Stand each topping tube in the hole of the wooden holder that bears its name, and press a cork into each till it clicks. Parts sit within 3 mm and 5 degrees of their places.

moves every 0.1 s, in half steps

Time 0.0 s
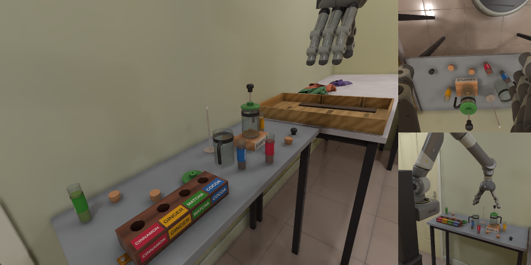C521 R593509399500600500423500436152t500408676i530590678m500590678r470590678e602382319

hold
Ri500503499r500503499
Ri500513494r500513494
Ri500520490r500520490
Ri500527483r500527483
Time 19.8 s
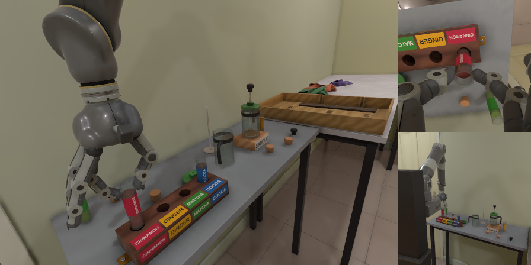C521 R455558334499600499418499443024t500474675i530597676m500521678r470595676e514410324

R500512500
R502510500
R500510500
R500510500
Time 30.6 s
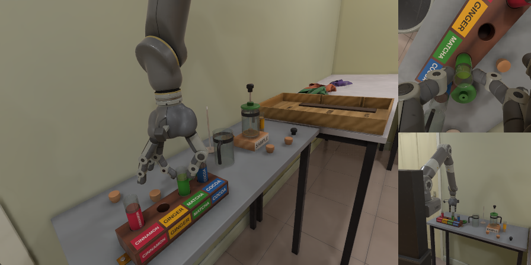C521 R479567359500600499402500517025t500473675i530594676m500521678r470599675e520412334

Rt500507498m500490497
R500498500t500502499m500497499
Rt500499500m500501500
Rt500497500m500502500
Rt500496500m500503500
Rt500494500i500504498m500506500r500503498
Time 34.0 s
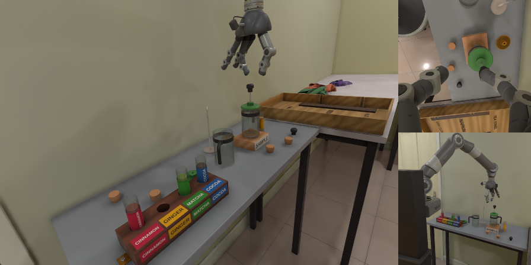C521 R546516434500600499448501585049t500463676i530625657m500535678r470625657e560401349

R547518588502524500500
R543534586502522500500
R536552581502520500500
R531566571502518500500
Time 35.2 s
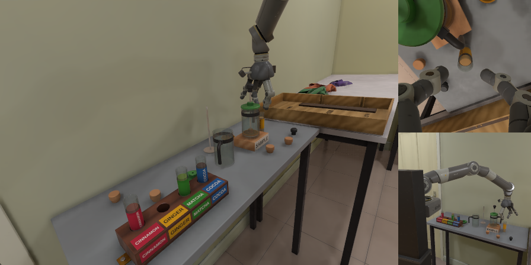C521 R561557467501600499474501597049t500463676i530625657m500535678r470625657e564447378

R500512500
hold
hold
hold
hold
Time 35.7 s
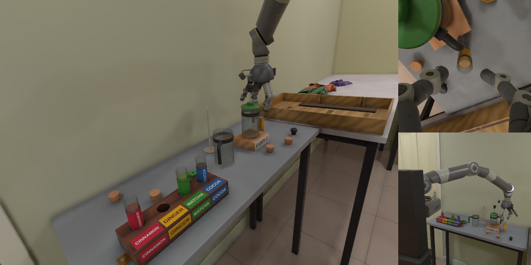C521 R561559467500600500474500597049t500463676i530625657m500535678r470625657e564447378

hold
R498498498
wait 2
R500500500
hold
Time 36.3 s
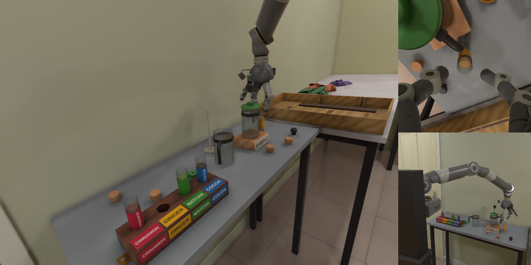C521 R561559467500600500474500597049t500463676i530625657m500535678r470625657e564447378

R500502500
R502510500
R502520500
R502530500
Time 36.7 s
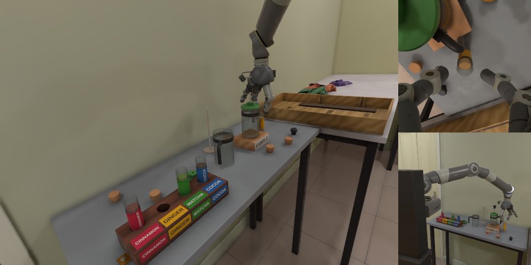C521 R561562467501600500474500597049t500463676i530625657m500535678r470625657e564449378

R502536500t500504500m500496500
R500532498m500495500
R500524500t500504500m500495500
R500514500t500504500m500495500
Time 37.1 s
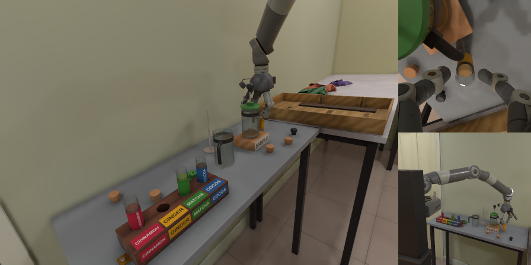C521 R561568467501600500474500597041t500467676i530625657m500531678r470625657e564453379

R500508500t500504500m500495500
Rt500504500m500495500
Rt500504500m500495500
Rt500504500m500495500
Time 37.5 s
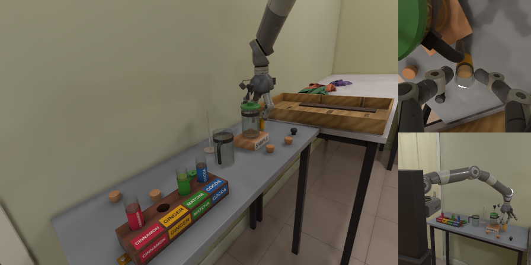C521 R561569467500600500474500597030t500471675i530625657m500525678r470625657e564454379

Rt500504500m500495500
Rt500504500m500499500
Rt500501500m500496499r500499501
Rt500505498i500497503m500489496r500495505
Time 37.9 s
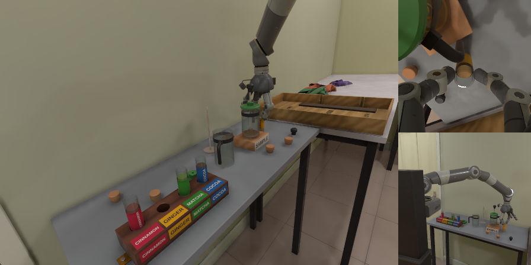C521 R561569467500600500474500597027t500473676i530625657m500523678r470624657e564454379

Rt500509497i500493506m500482493r500493506
R500498500t500510496i500492506m500482493r500493506
R500486500t500511497i500492506r500492506
R500470500i500492506m500483494r500492506
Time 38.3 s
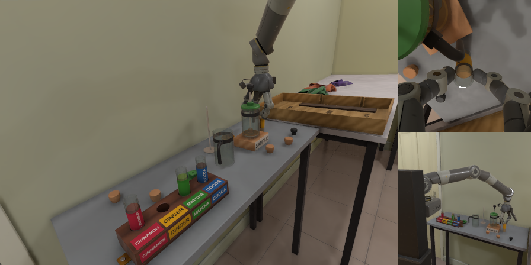C521 R561567467500600500474500597024t500474675i530615665m500521678r470615665e564453379

R502444496i500492505r500492506
R505424487i500492505r500492505
R508408477i500492505r500493504
R510404465i500492505
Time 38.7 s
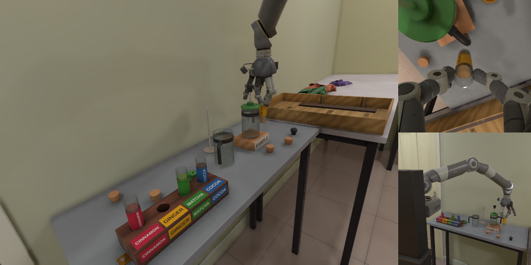C521 R562550463500600501474499597024t500474676i530605671m500521678r470605671e564439375

R515406452498502500500i500492505r500494503
R518412440i500494503r500494503
R519420430498500500500
R518428422i500498501r500495502
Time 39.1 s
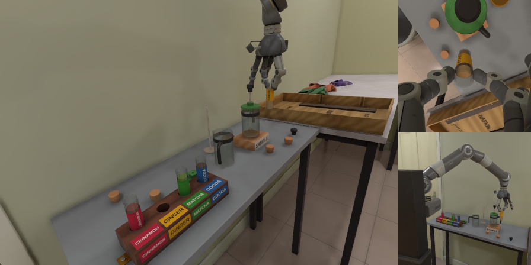C521 R566532450500600501475499597024t500474676i530598675m500521678r470599674e565417364

R515438414i500497501r500496502
R513446408
R506456401
R498466398
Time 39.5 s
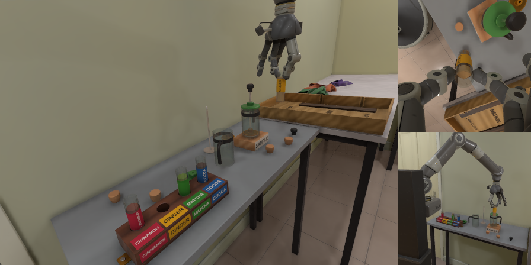C521 R568521429500600501475499597024t500474676i530595676m500521678r470596676e567399348

R486474399
R474482400
R458490404
R446496407
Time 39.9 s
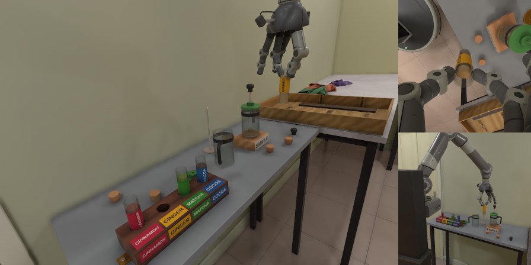C521 R561517408500600501475499597024t500474676i530595676m500521678r470596676e566387332

R435500414
R426504423
R419506434
R413506441
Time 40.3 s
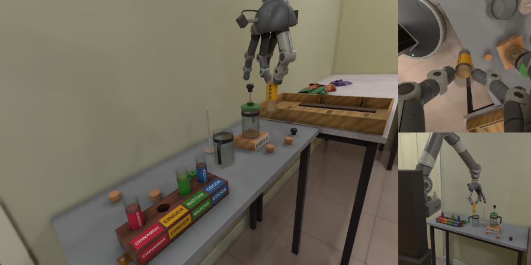C521 R545518391500600501475499597024t500474676i530595676m500521678r470596676e563382321

R410508445
R408508449
R405508453
R403508456
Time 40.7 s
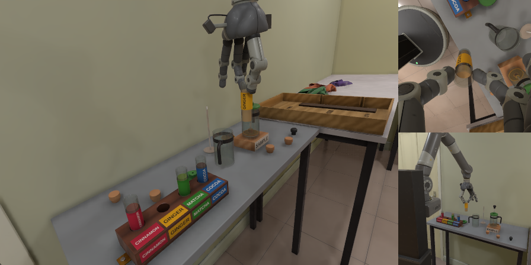C521 R524520380501600500475500597024t500474676i530595676m500521678r470596676e557382317

R403508460
R403508460
R403510458
R403510458
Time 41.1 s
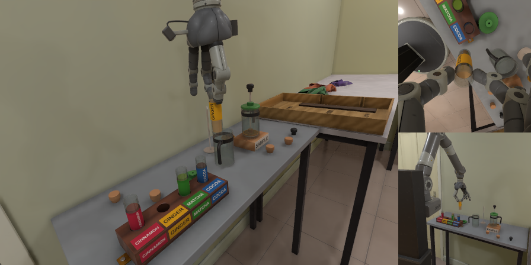C521 R502523371501600500475500597024t500474676i530595676m500521678r470596676e548384316

R405512455
R405514453
R411520451
R416528446
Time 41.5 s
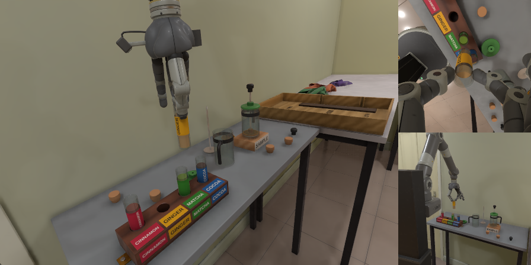C521 R482527360501600500475500597024t500474676i530595676m500521678r470596676e538388314

R424542445
R434558448
R451576455
R466584465
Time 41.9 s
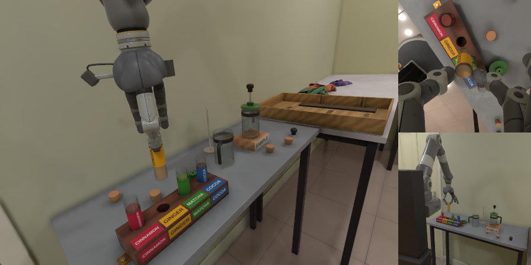C521 R469541349501600500475500597024t500474676i530595676m500521678r470596676e525396314

R482580480
R493566491
R500546498
R502528500
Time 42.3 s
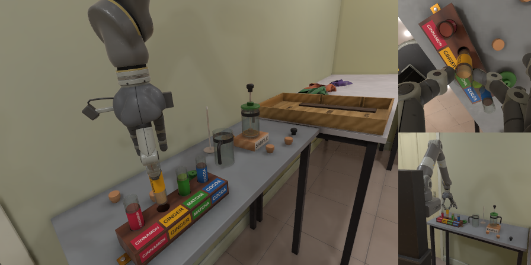C521 R467554347501600500475500597024t500474676i530595676m500521678r470596676e516404316

R502512500
hold
hold
hold
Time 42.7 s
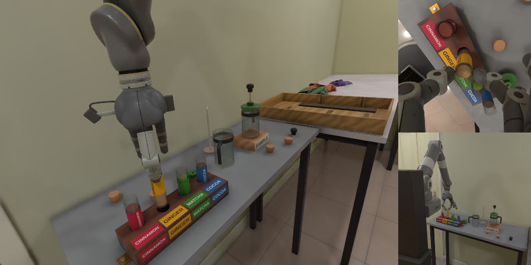C521 R467555347500600500475500597024t500474676i530595676m500521678r470596676e515405317

hold
R500502500
R502506500498500498500
R502508502
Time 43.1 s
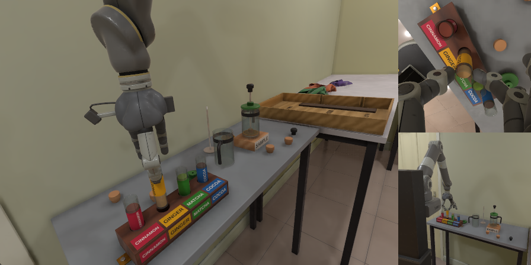C521 R467556347501600499475501597024t500474676i530595676m500521678r470596676e515406317

R500510502
R500510500
R502510498t500511496m500484495r500499500
R502510500
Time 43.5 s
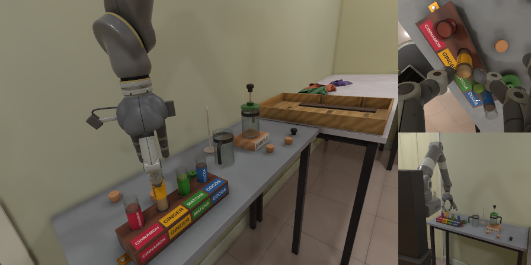C521 R467559347501600499475501597024t500474675i530595676m500522678r470595676e514408318

R500510500
R500510500
R500510498
R500510500
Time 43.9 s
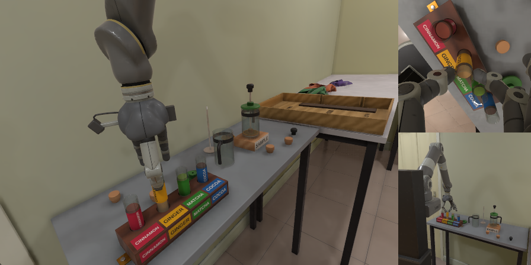C521 R467561347501600499475501597024t500474675i530595676m500522678r470595676e513409319

R500510500
R500510500
R500510500
R500510500
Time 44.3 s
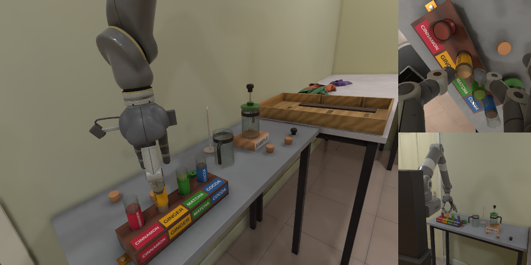C521 R467564347501600499475501597024t500474675i530595676m500522678r470595676e512411320

R500512500
R500512500
R500510500
R500508500
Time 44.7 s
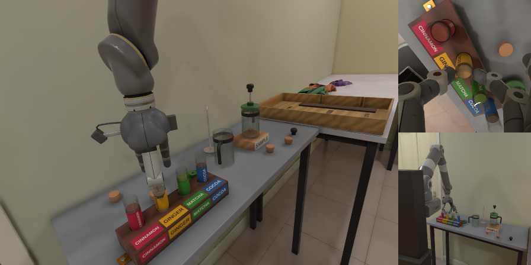C521 R467566347501600499475501597024t500474675i530595676m500522678r470595676e510413320

R502508500
hold
hold
R500500500
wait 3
R502502500
hold
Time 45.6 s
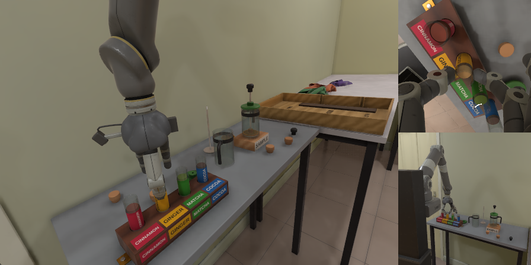C521 R467567347501600499475501597024t500475675i530595676m500522678r470595676e510413321

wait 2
R500500500t500506498m500490497
Rt500501500m500499500
Rt500499500m500501500
Rt500497500m500502500
R500500500t500496500m500503500
Rt500493500i500507497m500509500r500507497
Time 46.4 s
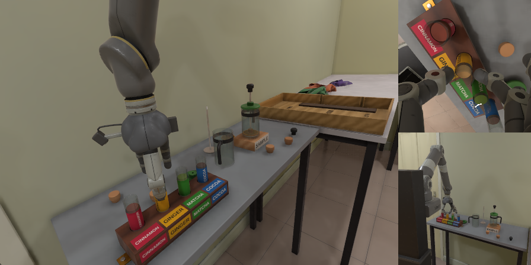C521 R467567347501600499475501597032t500471675i530595676m500526679r470595676e510413321

Rt500489500i500517491m500511499r500518490
Rt500492500i500517490r500520489
Rt500496500i500516489m500504500r500518488
R500498500i500514489r500512490
